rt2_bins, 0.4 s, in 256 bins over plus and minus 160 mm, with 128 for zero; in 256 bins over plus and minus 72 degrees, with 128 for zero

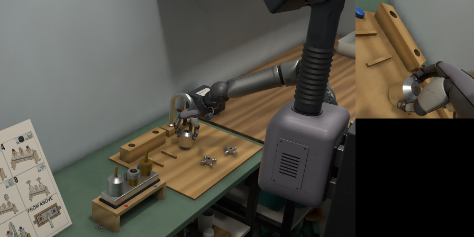R 509 -334 57, 1 1 -100, 99 10 1, 39, tips 13 12 104, 20 63 105, 5 63 105, -8 34 51. Base. Camera -210 1127 928, 41 -79 -45, -87 -49 7

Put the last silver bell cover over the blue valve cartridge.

0 120 188 164 128 128 110 182 129 130 128 128 127 127 128 127 128 128 128 126 128 128 128
